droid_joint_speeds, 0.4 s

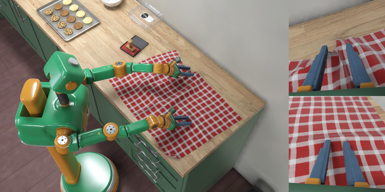R joints 85 -17 -79 10 -104 28 1, 639 64 925, 77 39 -51, 45 -89 0, 24. L joints 82 30 -63 40 -148 51 42, 646 362 958, 76 38 -52, 44 -90 -1, 36. Torso joints 714. Camera 519 -808 2439, -6 55 -83, 100 8 -2

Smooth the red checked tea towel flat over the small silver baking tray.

[0.00, 0.00, 0.00, 0.00, 0.00, 0.00, 0.01, 0.70, 0.13, 0.36, 0.09, 0.44, 0.22, 0.55, -0.12, 0.60, 0.000]
